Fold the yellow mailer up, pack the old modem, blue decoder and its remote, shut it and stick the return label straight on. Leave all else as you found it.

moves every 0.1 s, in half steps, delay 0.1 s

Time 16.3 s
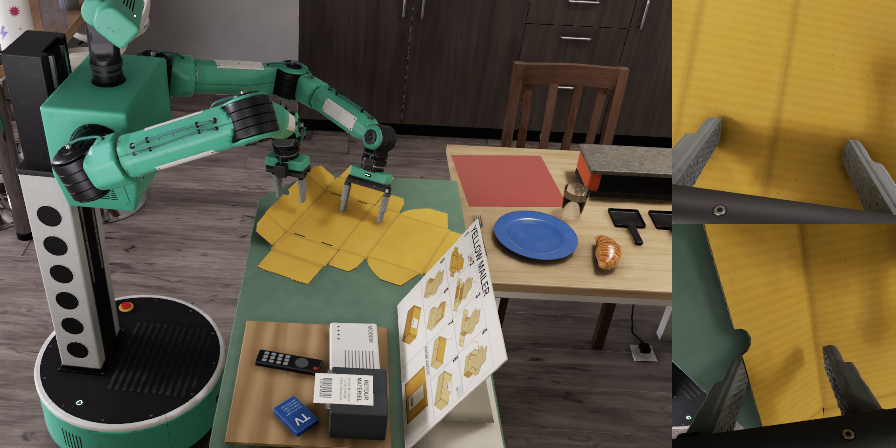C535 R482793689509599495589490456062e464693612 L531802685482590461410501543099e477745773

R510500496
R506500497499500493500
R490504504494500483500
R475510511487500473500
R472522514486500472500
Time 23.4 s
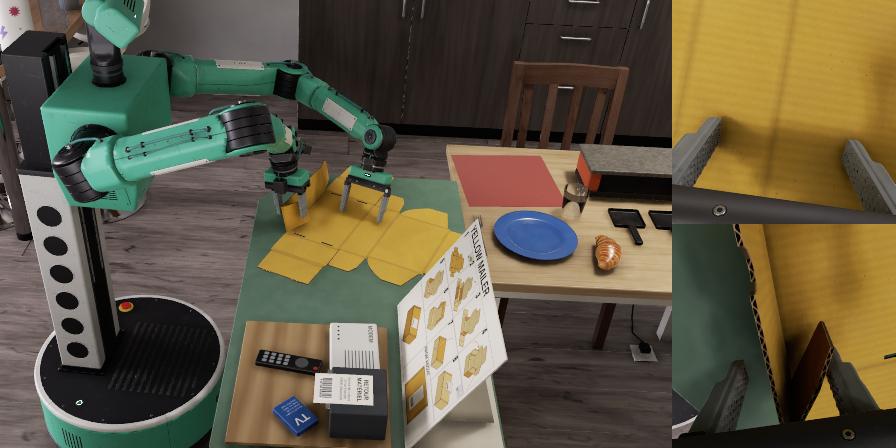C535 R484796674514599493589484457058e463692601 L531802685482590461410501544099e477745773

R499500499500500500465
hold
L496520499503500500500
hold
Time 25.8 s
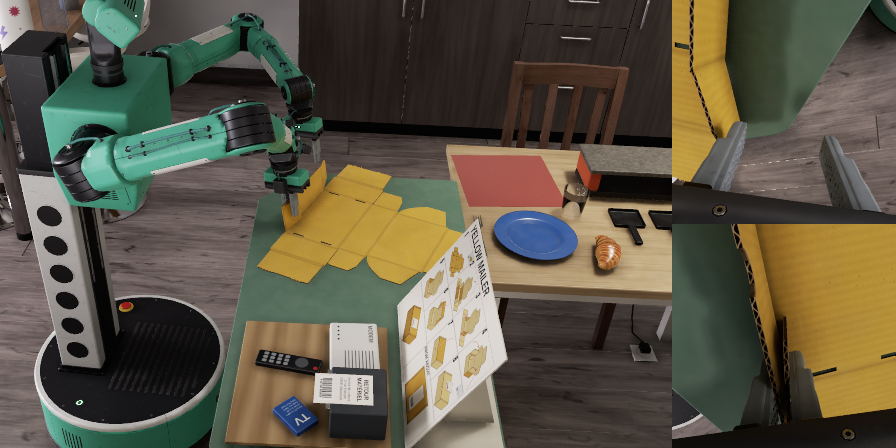C535 R484796675514599493589484457009e463692600 L493792736514599493411516542060e441729821

L562508457e559496452
L552508442503500503500e568496440
L528510429
L501512422
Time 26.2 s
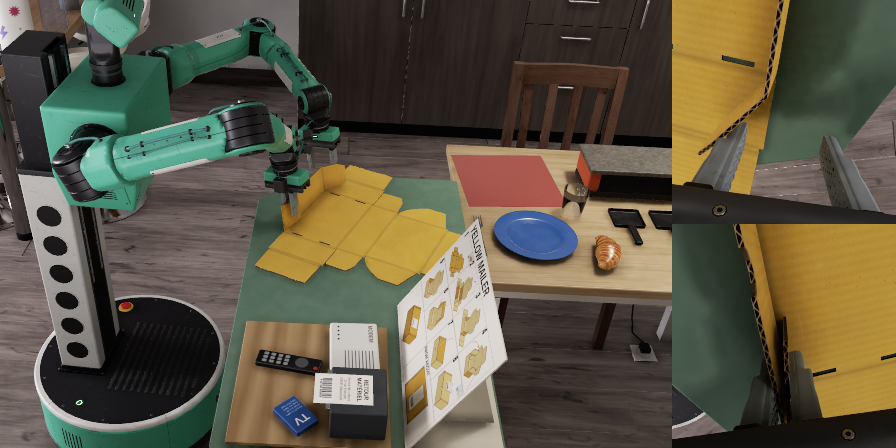C535 R484796675513599494589486456009e463693600 L505793728516598492411518543059e452729812

L476510422
L459498425
L465496448
L483496477
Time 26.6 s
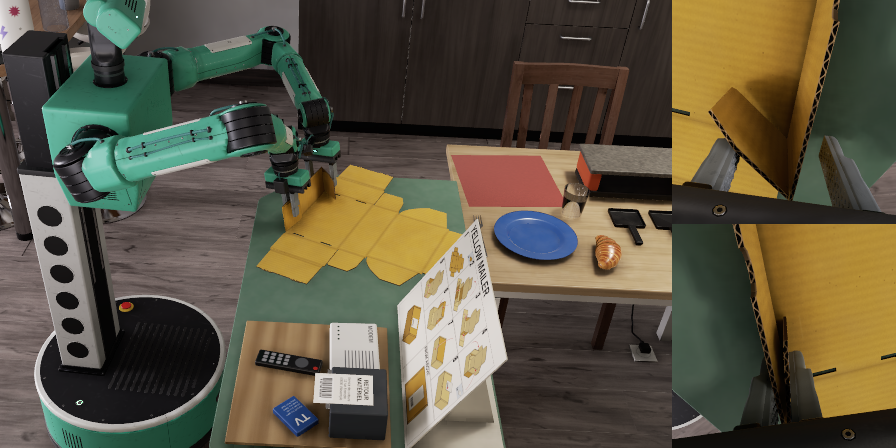C535 R484796674514599493589484457009e463692600 L503795711514599493411516542060e462731801

hold
L497498500
hold
hold
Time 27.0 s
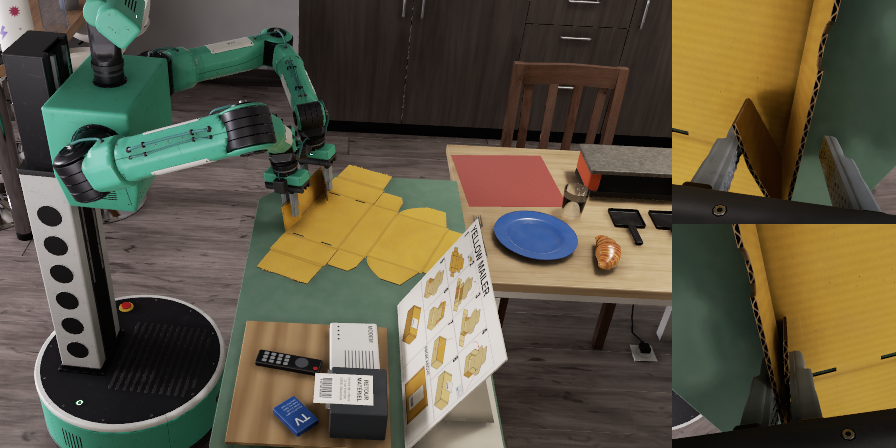C535 R484796674514599493589484457009e463692600 L501795709514599493411516542060e463731799

hold
L497496497
hold
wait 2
R499500499500498500540 L497498500500500500460
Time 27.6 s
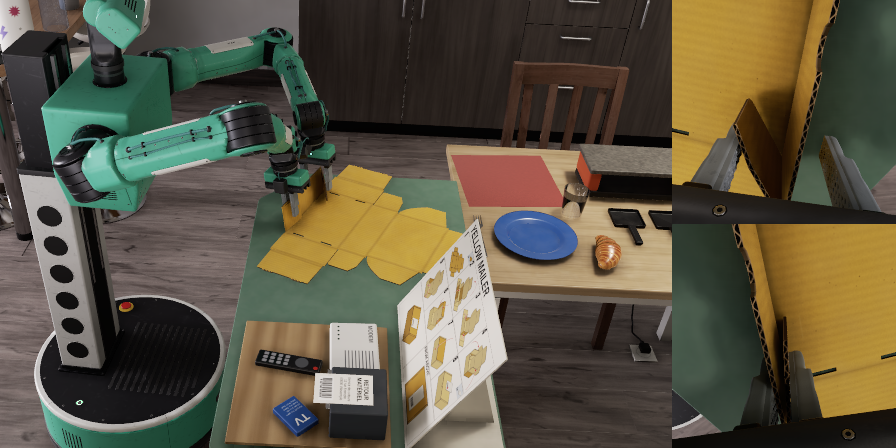C535 R484796674514599493589484457009e463692600 L501795708514599493411516542060e463731799

R499500499500498500540 L497498500500500500460
R499500499500500500540 L499498499500500500460
R499498499500500500521 L499498499500500500462
hold
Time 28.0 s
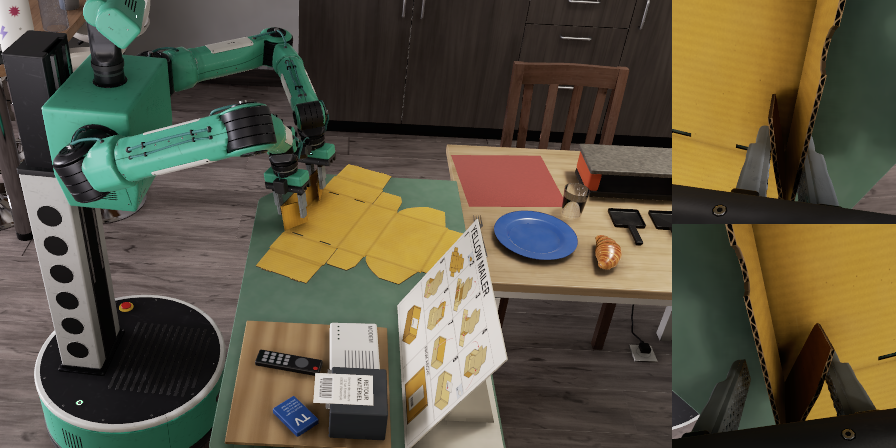C535 R484797674514599493589484457060e463692600 L501795709514599493411516542011e463731799

hold
R497498494500498500500 L494498494
R496498482500494500500 L487498484500494500500
R493498467500488500500 L479498473500488500500e517494477
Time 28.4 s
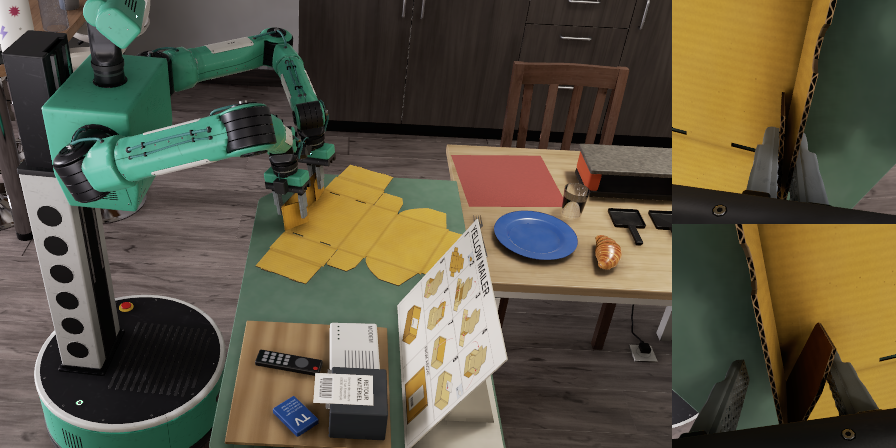C535 R484796674514599494590484459060e463692600 L500795708514599493410516542009e463731799

R491498452500482500500 L472498460500484500500
R490498445500480500500 L466498452500480500500
R491500443500480500500e483496446 L465498451501480501500
R491500443500478500500e480496446 L465498451501480501500
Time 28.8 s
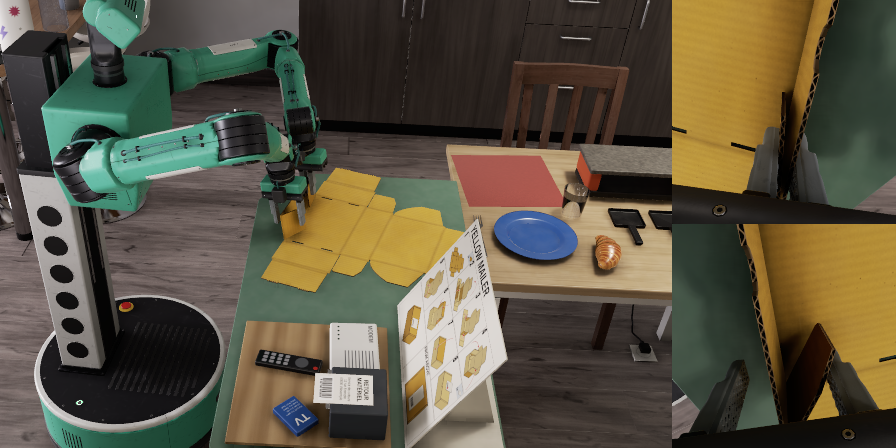C535 R483796663515599496594484471060e460692590 L494795699515599495406516529009e468730793

R493498445500478500500e480500443 L466498452500480500500
R494498446500480500500e480502446 L467498453500480500500
R496498456500484500500 L473498459500484500500
R494500469500488500500 L480500469500488500500
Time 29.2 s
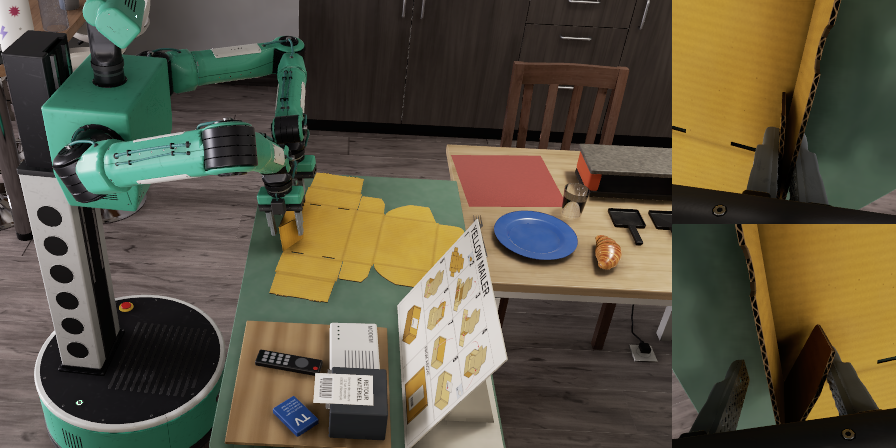C535 R482796652515599498598484486060e456691578 L488795689515599498402516513009e473730783

R497500486
R499498496 L497498497
hold
hold
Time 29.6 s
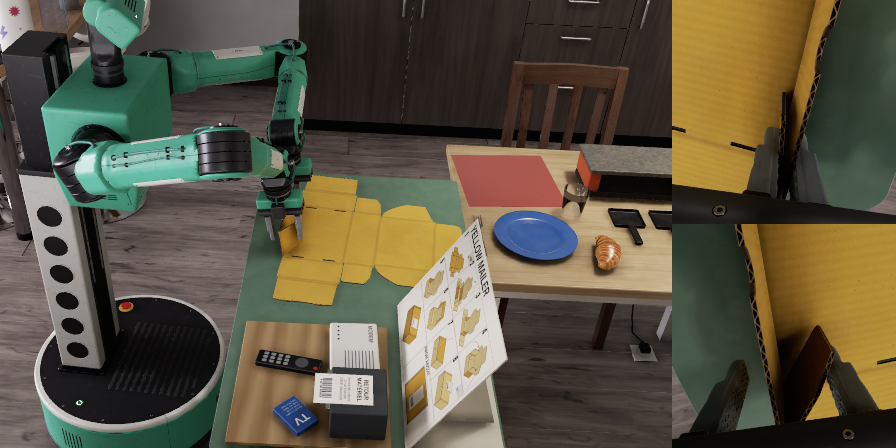C535 R482797649515599499598485490060e454691574 L486795686515599498402516510009e475731779

L497498500
hold
R497498500
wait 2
R497498500 L497498500500500500540
L497498500500500500540
L499498499500500500540
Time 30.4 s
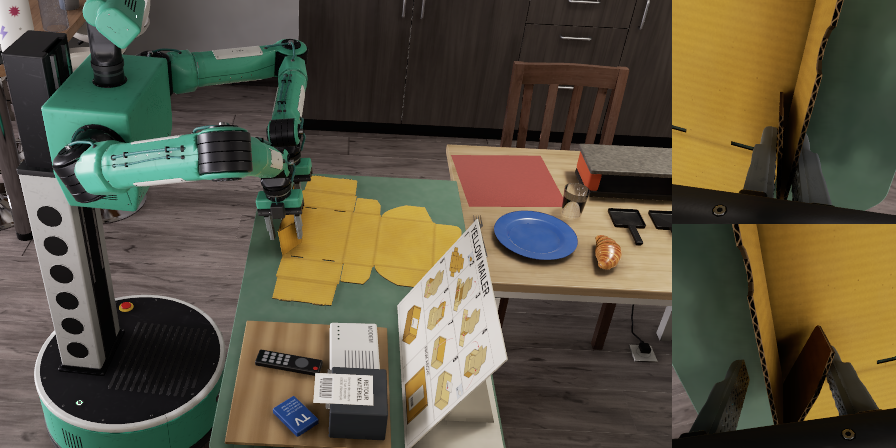C535 R482796649515599499598485490060e454691574 L486795686515599498402516510023e475731779

L499498499500500500526
hold
hold
L499498501
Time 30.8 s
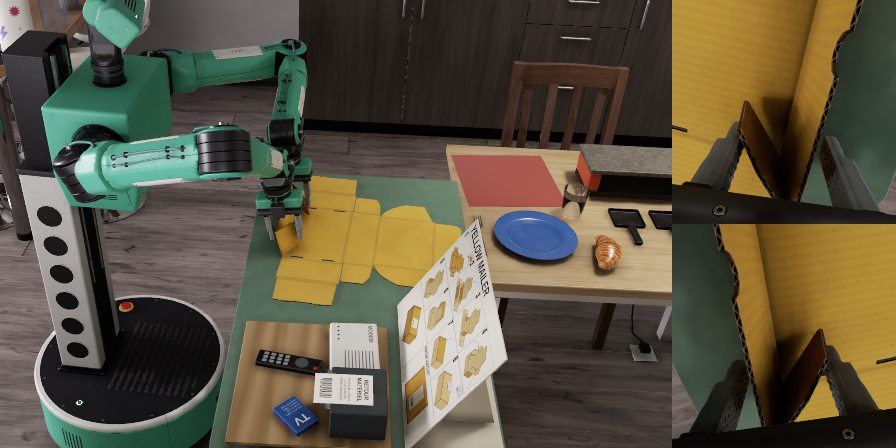C535 R482796649515599499598484490060e454691574 L486795686515599498402515510060e475731779

R504498487 L507500513
R511498469 L518500527
R508496449e479520448 L518496547
R497492432e466530424 L513492566
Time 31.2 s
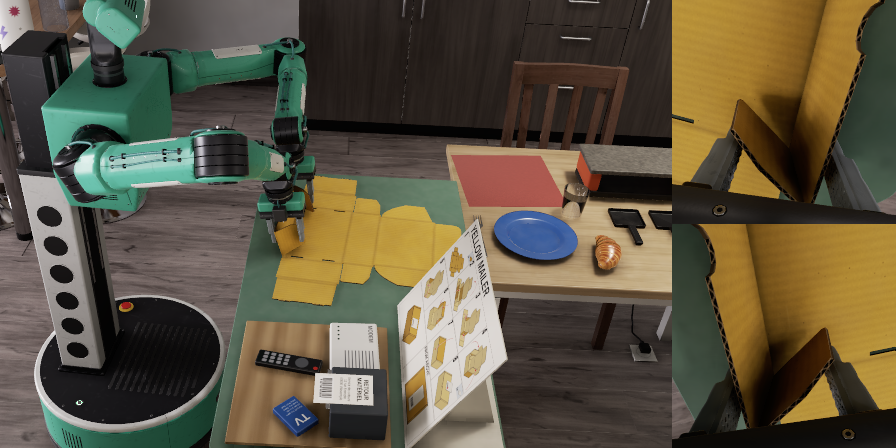C535 R483796644515599499598485490060e453691571 L489795690515599498402515510060e474731782

R490488419500504500500 L509486579500494500500
R489484415501512501500e446530415 L507482586500486503500
R497486432501524504500e457534432 L513486569500476506500
R508494458503532506500 L518494538499468507500
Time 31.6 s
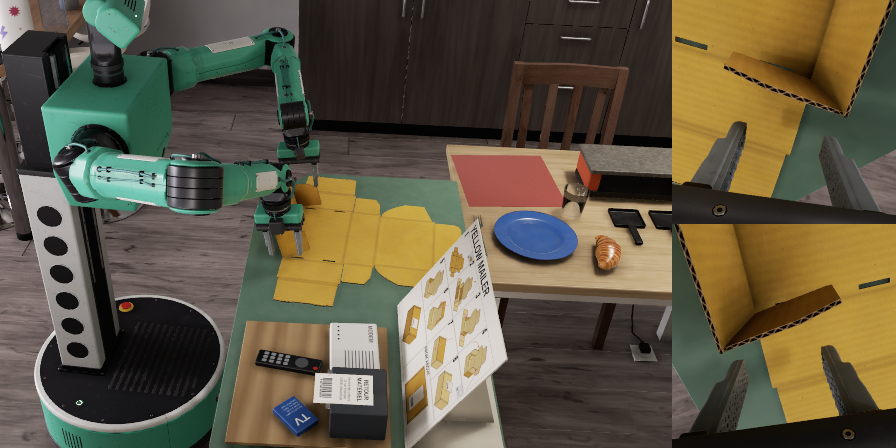C535 R482794627514599499598486483060e443697553 L491792708514599499401514502060e465730797

R518498470504536507500 L524500524499464507500
R520500475504536507500 L523500523499464507500
R517498475503536506500 L521498521499464507500
R514496475503536506500 L520496520497464506500e497498506
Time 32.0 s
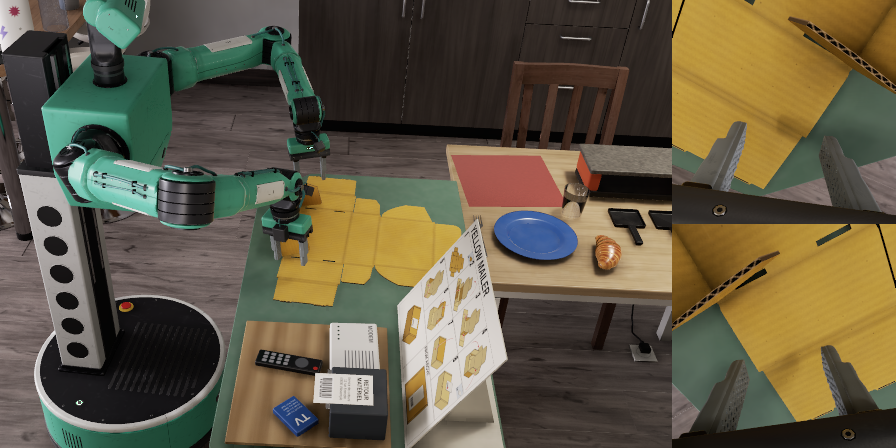C535 R486794620509600499590492457060e439700547 L496792713509600500403508476060e462730801

R517496475504536507500 L521496521497464506500e497496506
R518498473504536507500 L523498523499464507500
R517498475504536504500e497502497 L523500520499464507500
R516498476504536504500 L521498518497464506500
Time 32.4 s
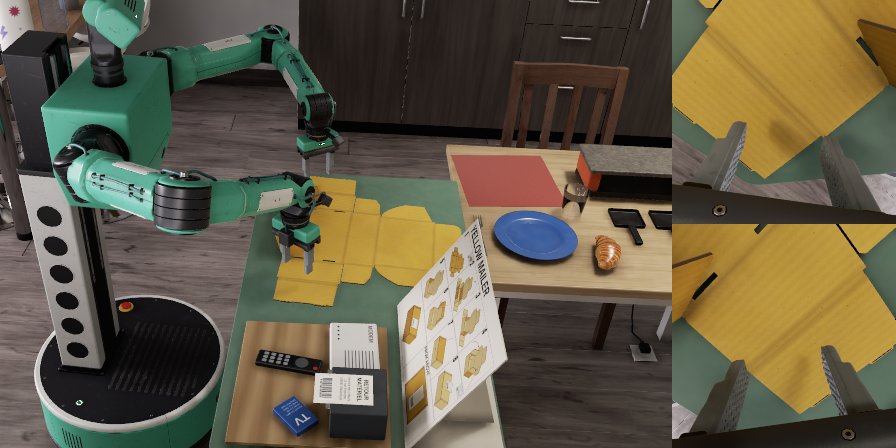C535 R490793614503600500575497434060e438702545 L501792718503600500413503450060e461730802

R514498477504536504500 L518498521497464506500
R514500477504538504500 L517500520499464504500
R510500479503536503500 L514500517500464503500
R507502482501536501500 L511502517499462501500
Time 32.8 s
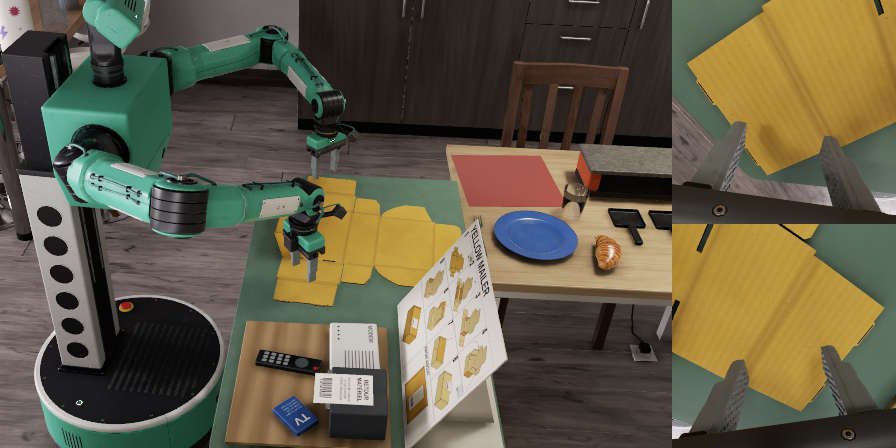C535 R493793610500600502557502418060e436703543 L505792722500600498428499431060e460731804

R504504482501538501500e496520490 L509504517499462501500
R504504482500536500500e497526489 L507504516500464500500e497498506
R504506482500536500500e499516493 L507504516500464500500e497496506
R504504484501536501500 L507504516500464500500
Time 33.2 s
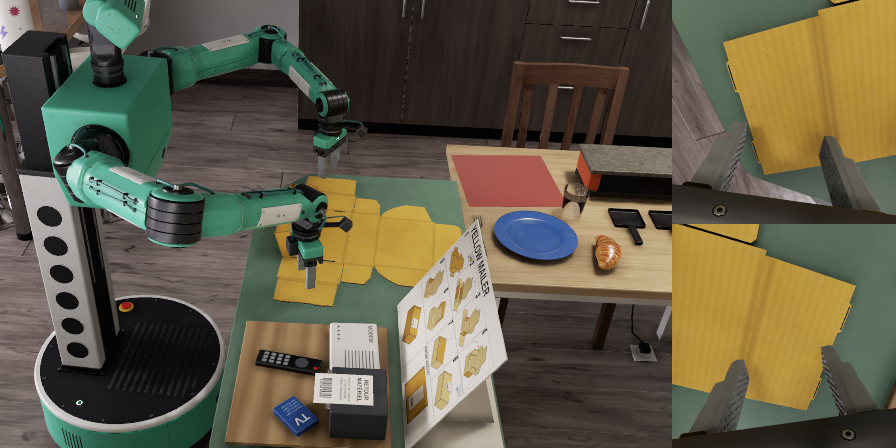C535 R495795605500600503528503404060e435706541 L508793726499600497454497411060e458731805

R501504484501538501500 L507506516500462500500
R503504483500538500500 L507506516500462500500
R504516484500532500500 L506516514500468500500
R503532489500524500500 L503532511500476500500
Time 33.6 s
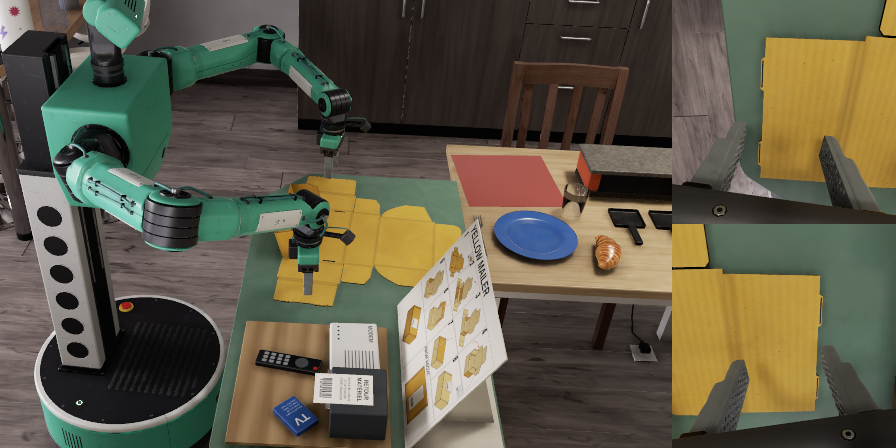C535 R496796601500600503500503400060e433707539 L510795729500600497481497402060e457732807

R500538494500516500500e510514504 L501538507499484501500
R499534499e511514506 L500534503
R497522500e507508504 L499520501
L499506499
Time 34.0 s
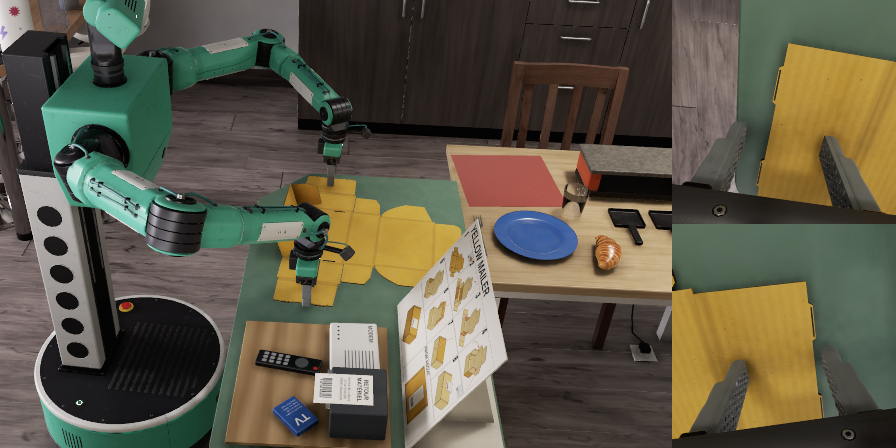C535 R497804600500600503490503401060e435710540 L510803731499600496490496401060e456735807

R499500499
hold
hold
R492500506501502499500e499510496 L496498493
R482500513504504499500e491526486 L493498484500502500500
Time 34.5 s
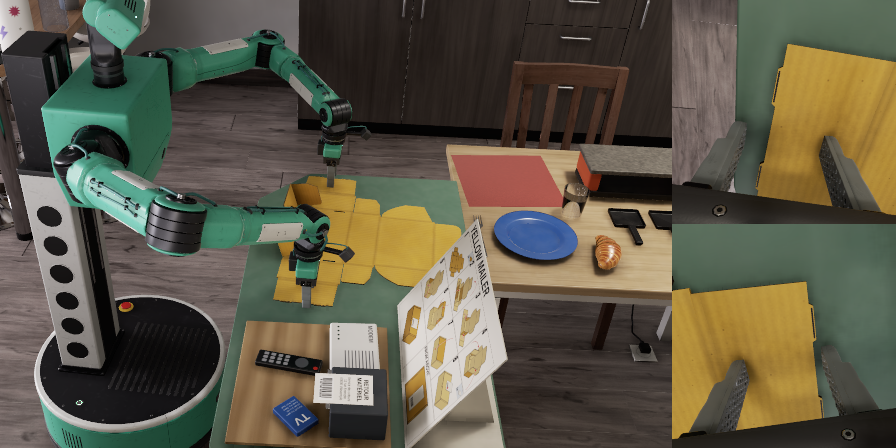C535 R497804600500600503490503401060e435710540 L510803731499600496490496401060e456736807

R482498516e496526490 L493498479499504499500
R490500513e504510501 L493498479497504500500
L494498483
L497498489
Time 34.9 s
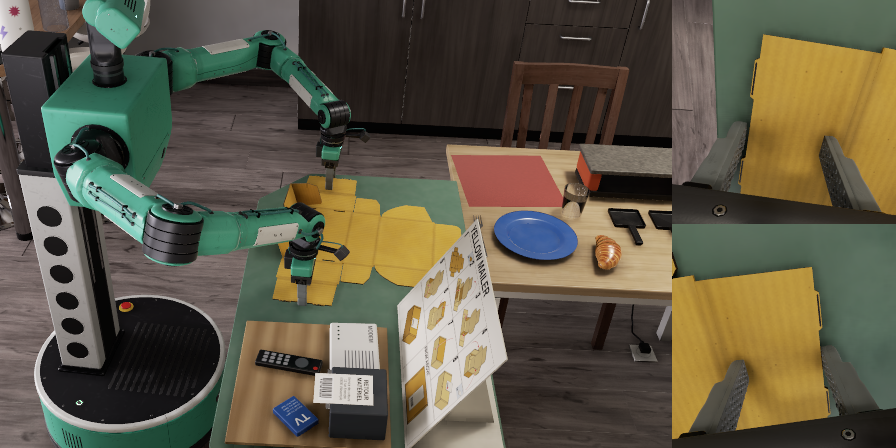C535 R494804602501600505488505401061e434713538 L509803727499600495488495401061e458736806

L497498489
hold
R499500507503500500500
hold
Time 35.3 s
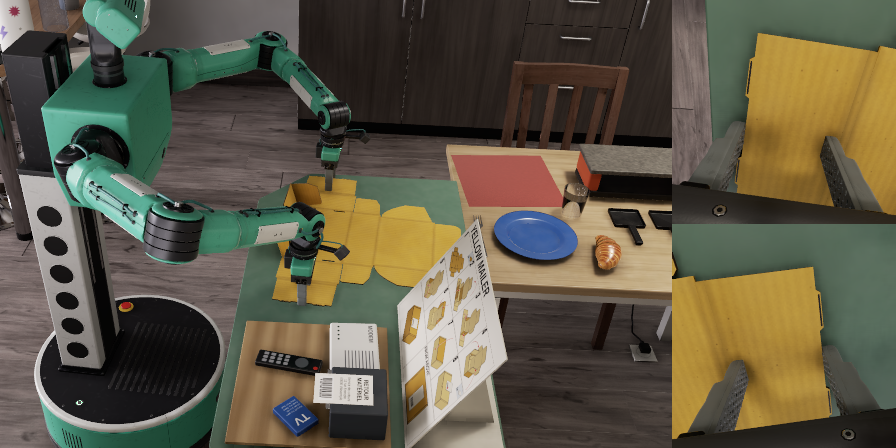C535 R494804602501600504488504401061e434713538 L509803726499600496488496401062e459736805

hold
R499496507 L497494492
R497492508500500500500 L497492492499500499500
R497488508 L497488492501500499500
R500486508499498499500 L497486492503500500500
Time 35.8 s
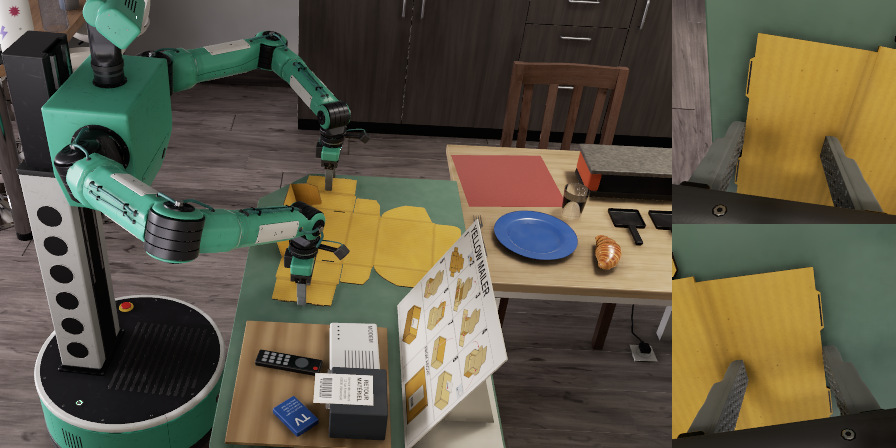C535 R494804602500600502487502401062e434713539 L509803726500600497488497401062e459736805

R500486508497498500500 L497486492503500500500e510486490
R499486510496500501500 L497486492504500499500e511490486
R500484511494500500500 L497484489504500499500e513490484
R500482511494498500500 L497484489504500499500e513490484
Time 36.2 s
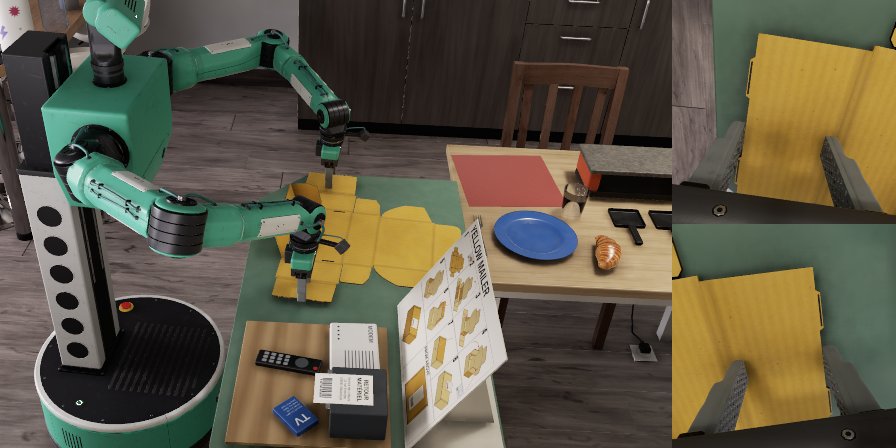C535 R494801602500600498487498401061e435711540 L509800726500600502488502401062e460734803

R499486513494498500500 L497486489506500500500
R500484514494500500500 L496484487507502499500
R500486514493500501500 L496486487507502499500
R500484514493498501500 L497486486506500500500
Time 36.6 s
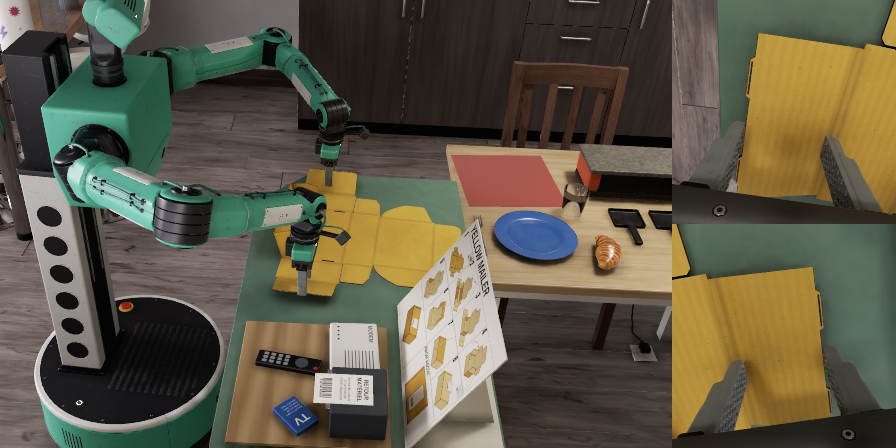C535 R494798604499600491487491401062e438708543 L509797725501600509488509401062e463731800

R500484517494498500500 L496486484506500500500
R501486518494500500500 L496486482507500499500
R501486518493500501500 L496486482507500499500
R500488520493498501500 L496488482507502499500
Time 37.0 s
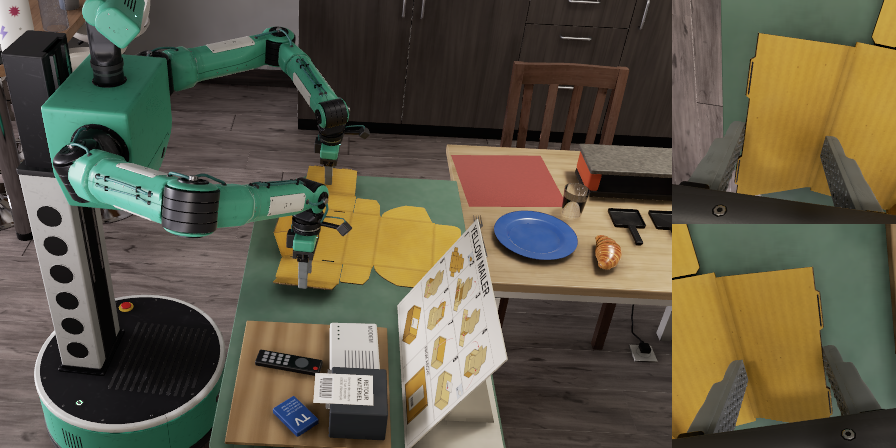C535 R494795605498599483487483402062e441705547 L509793723502599517489517402062e466729796

R501490521493498501500 L496490482507502499500
R501490521494498500500 L496490479507500499500
R501490521494498500500 L496492479507500499500
R501494521493500501500 L496494479507500499500
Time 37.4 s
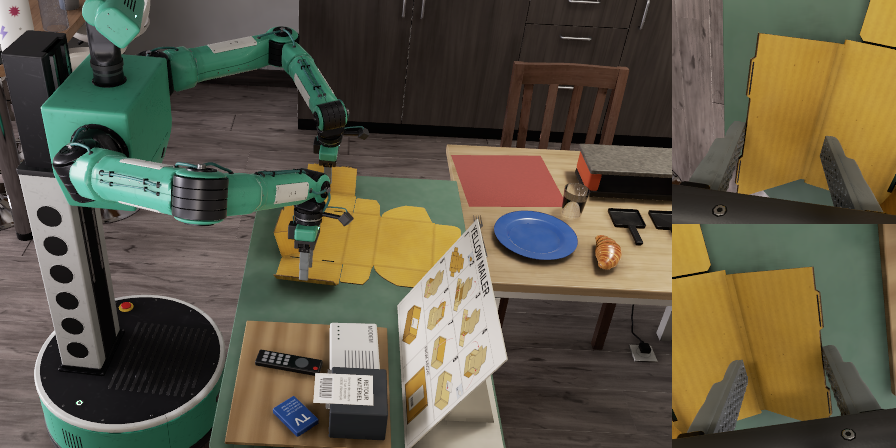C535 R495792608497597476488476404062e445702553 L508791720503597524489524404062e469727791

R501498518 L496498484
hold
R499504507 L497504494497502500500
R499504507504498499500
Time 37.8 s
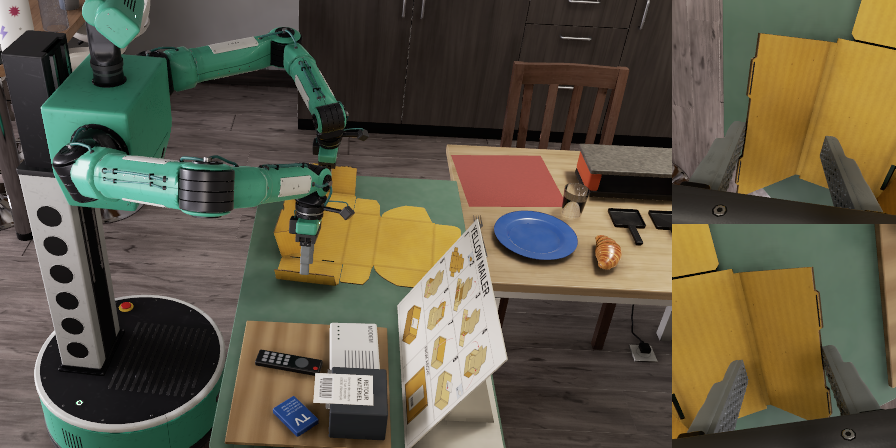C535 R495791610496596471488471405062e447701557 L508789718503596528489529405062e471725787

L499504496
R499504504
R496500490513500499500 L500500511487500501500
R496492470525500497500 L506492531473500504500
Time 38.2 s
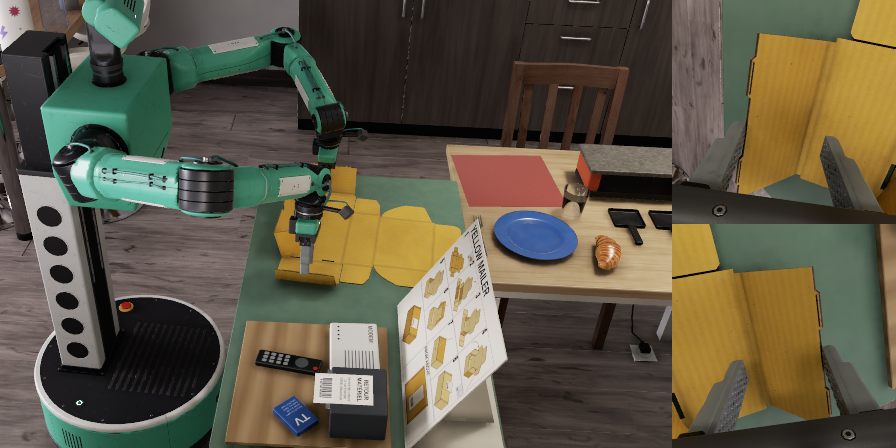C535 R495791610497596472488472405061e447700556 L508789718504596528488528405061e471725787

R523492469531500497500e457522444 L531492525467500504500
R564496482530500496500e487526476 L565498503470500504500
R588508508524500496500e523528514 L581510470477500503500
R589514535517500497500 L575514442484500501500e535514442
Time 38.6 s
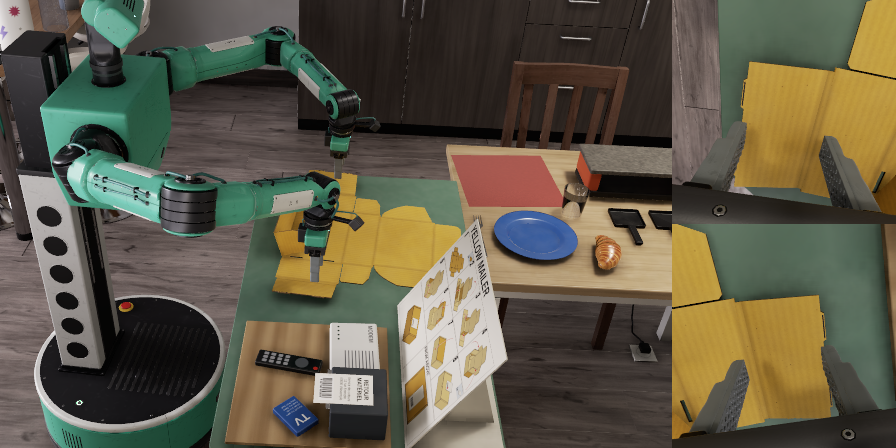C535 R504790605499600493488493401060e441705547 L518789721500600507488507401060e466728795

R581514552513500499500 L562516429487500501500e539512429
R571514556511500497500 L554516426489500500500
R551528545 L537530443493500499500
R526548525503500497500 L518548467
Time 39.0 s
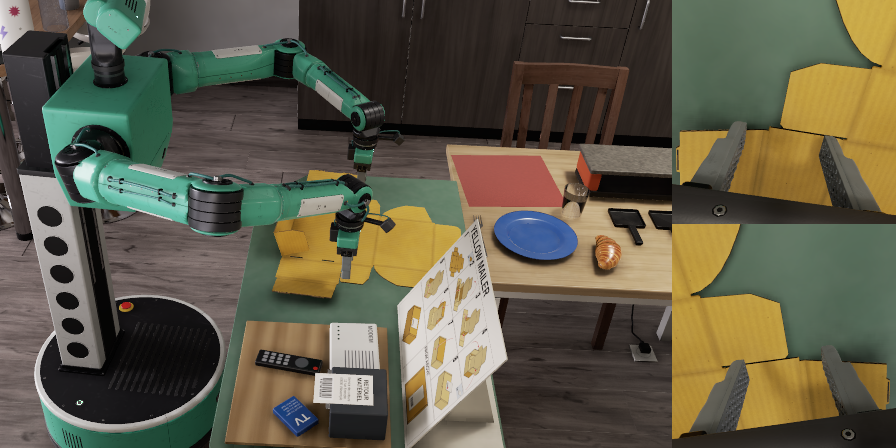C535 R521794616500600503488503401060e451710557 L532793706499600497488497401060e474731782

R509550514 L504552487499500499500
R500538506 L499538496
R499522501 L497522500
R497508500
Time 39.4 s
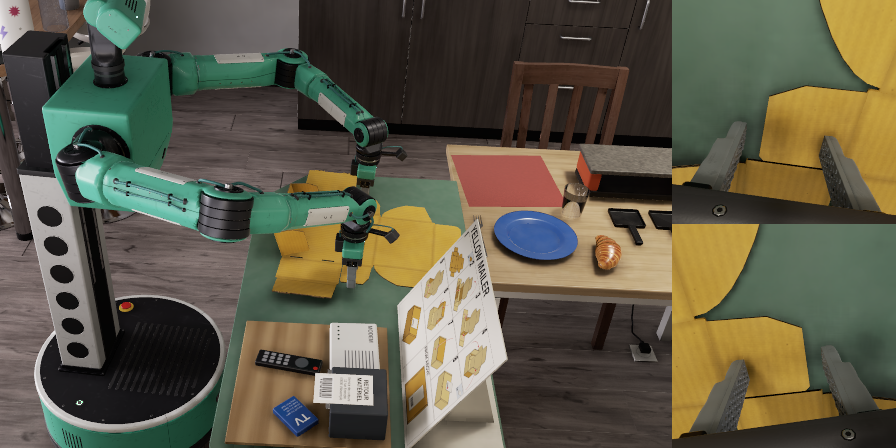C535 R523804618500600503488503401060e455717561 L534803703499600496488496401060e476737778

hold
hold
R499500513501500501500 L499500487499500501500
R499500524503500500500e511502517 L497498475497502500500
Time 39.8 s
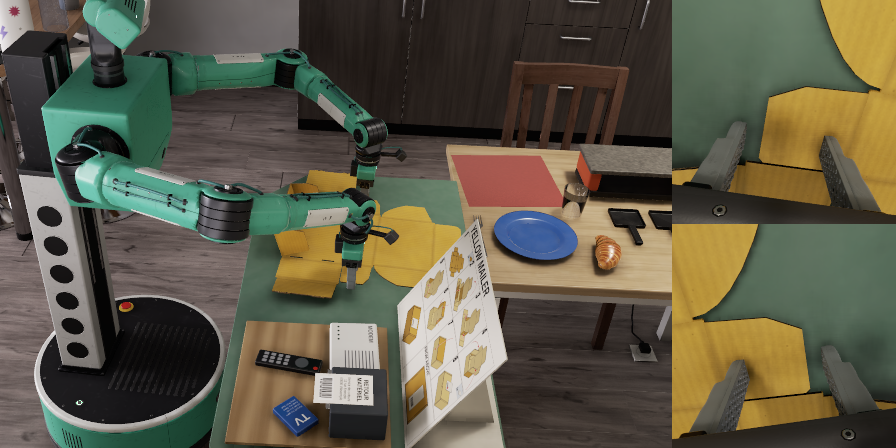C535 R523804618501600504488504401059e455718561 L534803703500600496488496401060e476738778

R499500524 L496498476
R497500517 L497498486
R499500510 L499498493
R499500510503500500500
